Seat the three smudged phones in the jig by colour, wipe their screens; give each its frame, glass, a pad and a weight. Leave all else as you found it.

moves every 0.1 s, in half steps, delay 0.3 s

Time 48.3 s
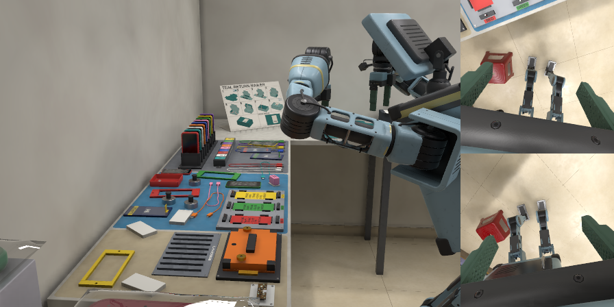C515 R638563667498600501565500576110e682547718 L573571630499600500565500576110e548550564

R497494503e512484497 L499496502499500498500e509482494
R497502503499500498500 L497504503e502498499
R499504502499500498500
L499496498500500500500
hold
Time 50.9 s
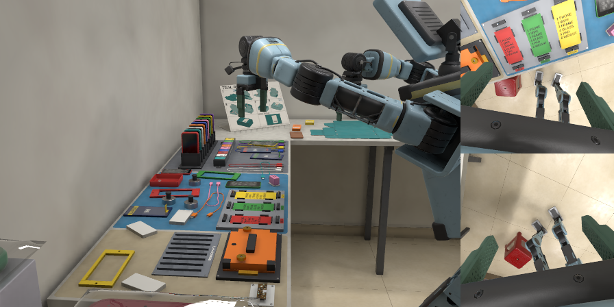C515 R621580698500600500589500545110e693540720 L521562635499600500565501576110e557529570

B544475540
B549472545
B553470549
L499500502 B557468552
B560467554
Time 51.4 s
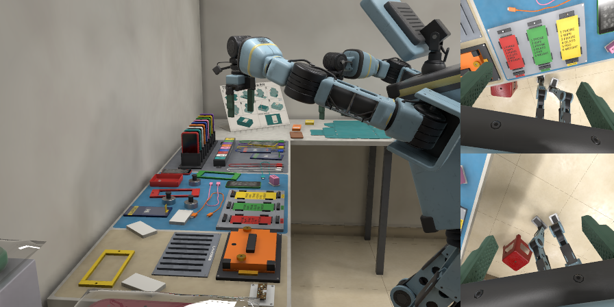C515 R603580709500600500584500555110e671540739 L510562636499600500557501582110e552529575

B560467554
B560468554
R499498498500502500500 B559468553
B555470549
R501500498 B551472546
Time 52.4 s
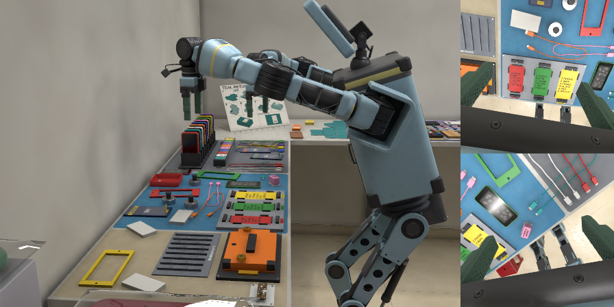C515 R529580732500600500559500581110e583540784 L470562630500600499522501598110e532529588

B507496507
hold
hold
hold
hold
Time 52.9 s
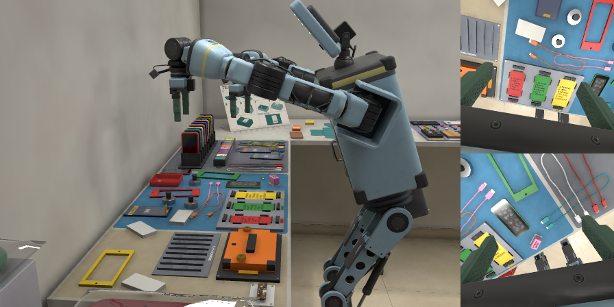C515 R514580733500600500552500585110e564540789 L463562627500600499515501599110e528529590

hold
hold
hold
R521514525500526500477 L510516530500500500466
R543530551500552500500 L519534563
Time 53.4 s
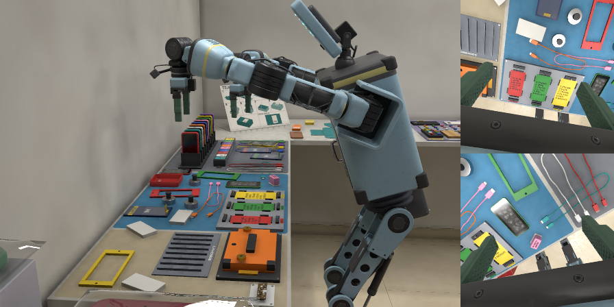C515 R515580733500600500552500585110e564540789 L463562627500600499515501599110e528529590

R557542572500572500500 L527548592
R563544580500580500500 L531550601
R570548583500586500500 L533554605
R569548581499586498500e598524556 L532554603
R568546581499586498500e602524549 L533556605
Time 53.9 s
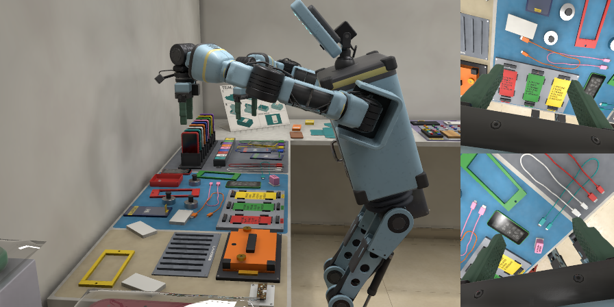C515 R522585741500600500577500564087e573543798 L467568638500600499515501599077e527531592

R568546583500586500500e606526540 L533556605
R568548583502586499500 L533556605
R566546582500586500500 L531552606502500499500
R568550581499586498500 L532558603
R568548581502584499500 L529552600
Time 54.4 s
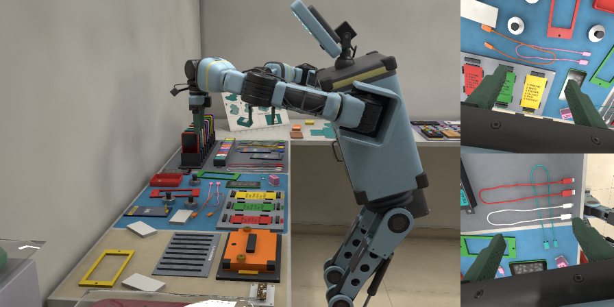C515 R541598764500600500599500489087e600551812 L476584666500600499515501599076e523537606

R568546581502584499500 L524544583
R566546582500584500500 L519532561
R566546582500586500500e600516486 L511516532
R568548581502586499500e592516479
R565546580502584499500e581514476
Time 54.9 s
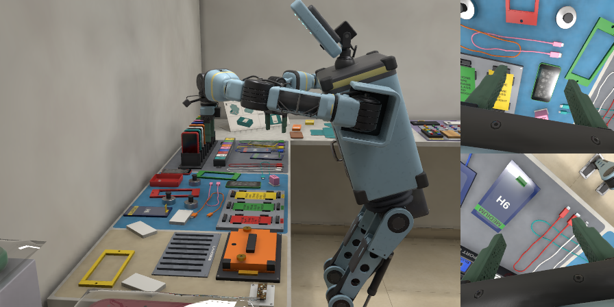C515 R560611786500600500561501421087e630558816 L485597693501600500515500599076e524545626

R563544578502580499500 L498500499
R556540568500568500500
R543528553500554500500
R522516529502530499500
hold
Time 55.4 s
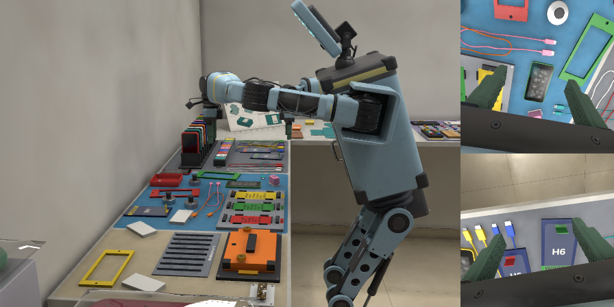C515 R577624807500600501487501401087e654561810 L486600697501600500515500599076e525546630

R500500500
hold
hold
B503497500
B509492500
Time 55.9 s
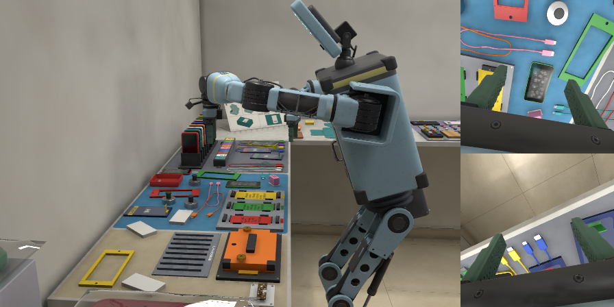C515 R583628814500600501462501407087e659561808 L486600697500600500515500599076e525546630

B515485500
B521479500
B526474500
B531471499
B534468499
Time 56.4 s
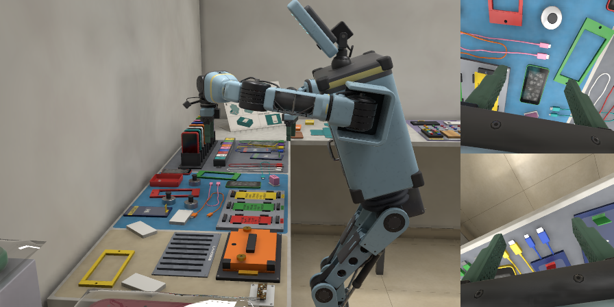C515 R580628819500600501462501407087e656561811 L482599701500600500515500599076e522546634

B536466500
B537464500
L501500502 B537464499
B536465499
B533468500
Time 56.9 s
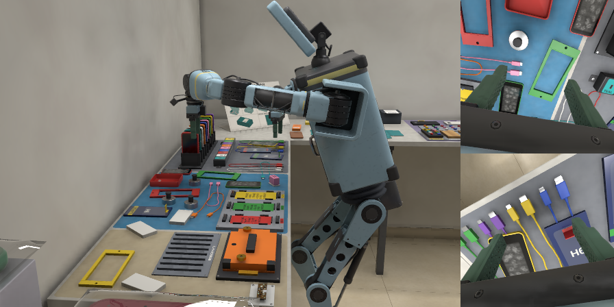C515 R565628838500600501462501407087e642561829 L467600721500600500515500599076e508546652

B530471500
B526475500
R501498498 B521480500
B515485500
B509491500
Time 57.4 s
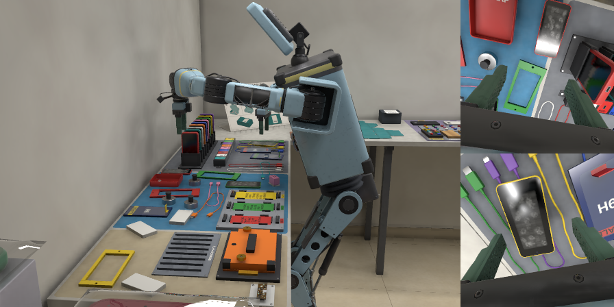C515 R550628859500600501462501407087e627561850 L452600742501600500515500599076e492546673

hold
hold
L503534495 B500500500
L501574498
L498608499
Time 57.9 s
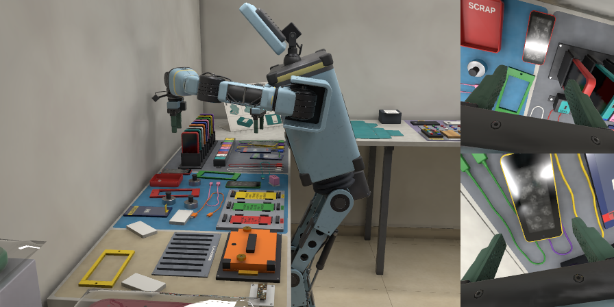C515 R545628865500600501462501407087e620561858 L447600748501600500515500599076e486546681

L498610499
L501598496
L501570498
L502540499
hold
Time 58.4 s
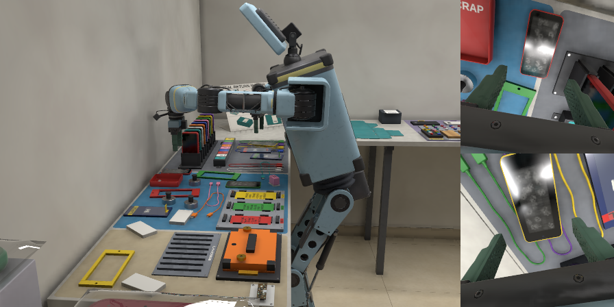C515 R545628865500600501462501407087e620561858 L447622747501600500515500599076e485556680

hold
hold
R499530498 L499530502502498499500
R499560498 L499560504
R498570499 L501572504
R498560501 L499560502
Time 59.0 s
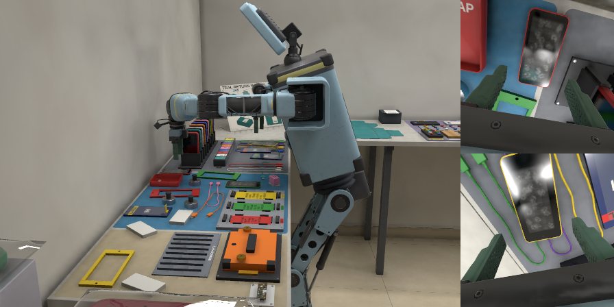C515 R545628865500600501462501407087e621561858 L448629747500600500515500599076e485562680

R500546500e487506506 L499548502
R501536498 L501536502
R500520500 L500520500
hold
hold
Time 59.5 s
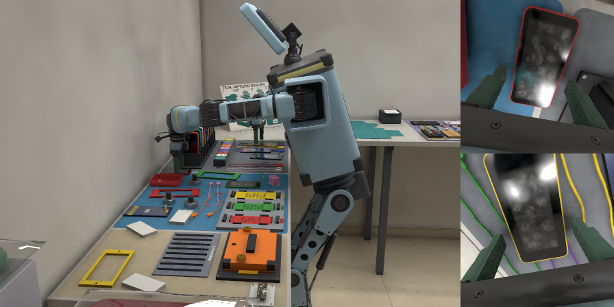C515 R545644865500600501462501407087e616561860 L447645748501600501514499599076e487571684

R502500499498500501460 L500500500500500500460
R500500500498500501460 L500500500500500500460
R500500500500500500460 L500500500500500500460
R500500500500500500460 L500500500500500500460
R500500500500500500490 L500500500500500500490
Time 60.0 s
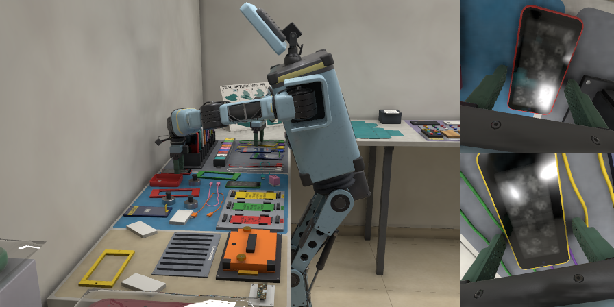C515 R545646865500600501462501407086e615561860 L447647748501600501514499599075e487572684

R500500500500500500490 L500500500500500500490
R500500500500500500490 L500500500500500500490
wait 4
R499462498 L500460500
R497422495500496500500 L500420500
R489400476500478500500e521498492 L499386498
R481400451500456500500e504502499 L504378499
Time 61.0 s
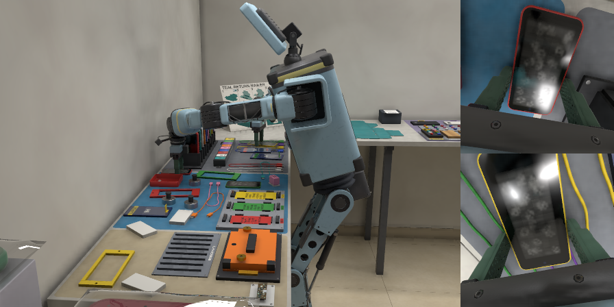C515 R545646865500600500462500407074e615561860 L448647748501600501514499599063e487572684

R469418432500438500500e477500508 L500370500
R464438419499424498500e461496517 L503372497
R462450413499420498500e443498520 L523386477
R462450413500422500500e437494519 L542404456
R464454414500424500500e431494521 L561448434
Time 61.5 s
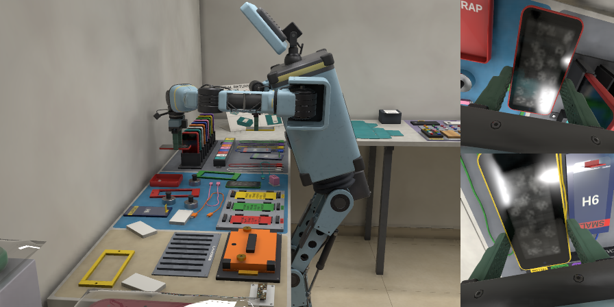C515 R540622853500600501498501400074e617560860 L447615748501600501514499599063e485556680

R465456418499428498500 L574482422
R465456418498428499500 L580514414
R464454414498424499500 L582536414e505504395
R462454413500420500500 L579558417e508516407
R462460413500420500500 L571576425e510530421
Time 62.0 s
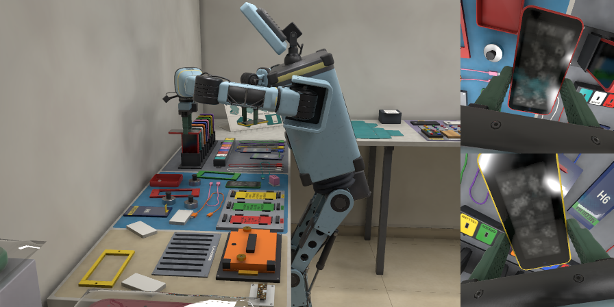C515 R530609831500600501564501423074e600559865 L461599733500600501515499599063e483544661

R462470413500420500500 L568592428e511542427
R462482413498422501500 L565592433e514542436
R462492413498420501500 L559580441498500501500
R462496413500420500500 L545562453
R461500411500420500500 L528538472
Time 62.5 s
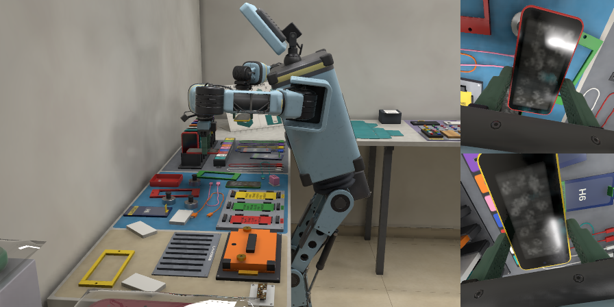C515 R519599807500600501599500487074e572553865 L481617712500600501514499599063e485549636

R462500413500420500500e399486449 L509514489
R462500413500420500500e403486439
R462500415498422501500e412492437 L500498500
R462500413498420501500e417498431
R462498413499420502500e424498427
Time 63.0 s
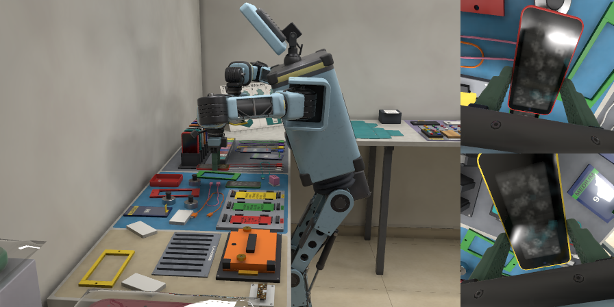C515 R509599784500600501581499558074e542549855 L489629703500600500514500599063e488556628

R469500423501430502500e437502434
R476500440500446500500e455502448
R484498465498468501500e475502467
R494498487498488501500e493498489 L501498502
hold
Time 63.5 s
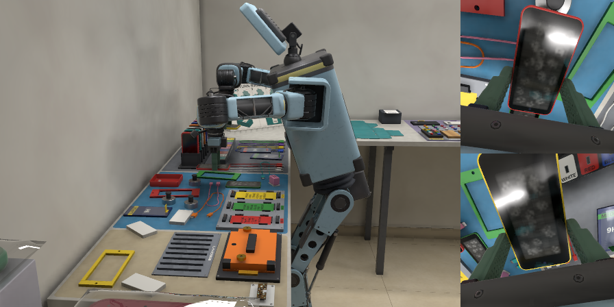C515 R499599762499600501525499597074e521548837 L489629703500600500514500599063e488556628

R501498502
hold
B499501500
R500498500501500502500 B498504500
B496508500
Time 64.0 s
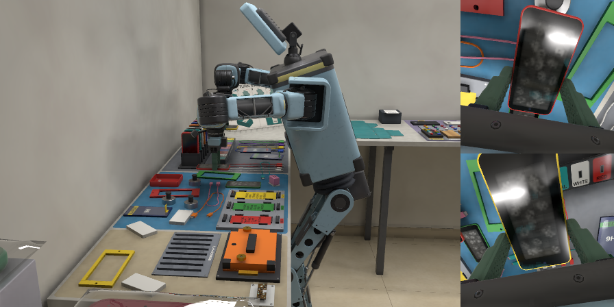C515 R498599759499600500515500599074e518548833 L489629703500600500514500599063e488556628

B494512500
B492515500
B490518500
B489521500
B488525500
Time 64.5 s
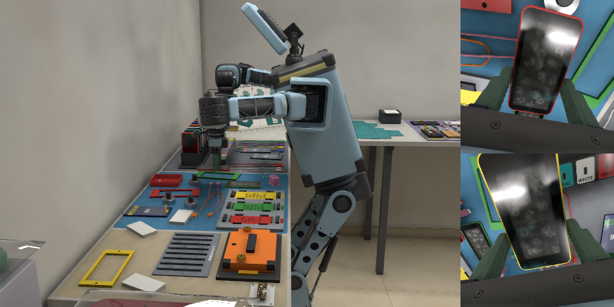C515 R499599755499600500515500599074e519548829 L490629699500600500514500599063e489556624

B486528500
B484530500
B483532500
B482534500
B481536500
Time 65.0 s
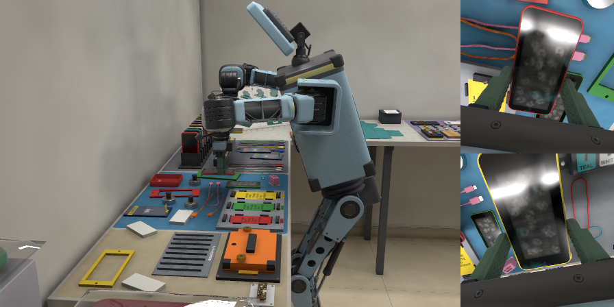C515 R504599741499600500515500599074e523548816 L495629686500600500514500599063e493556612

B480537500
B480538500
B480539500
B480539500
B480539500
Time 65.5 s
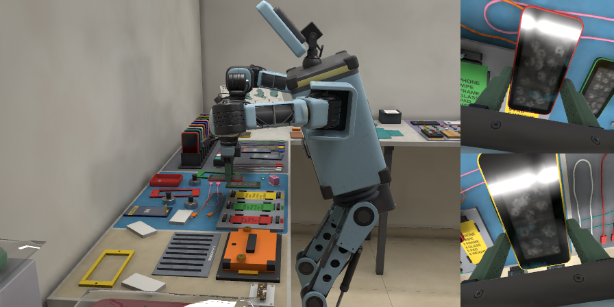C515 R511599720499600501515500599074e530548796 L502629665500600500514500599063e500556592

B480538501
B480538501
B480537500
B481535500
B482534500
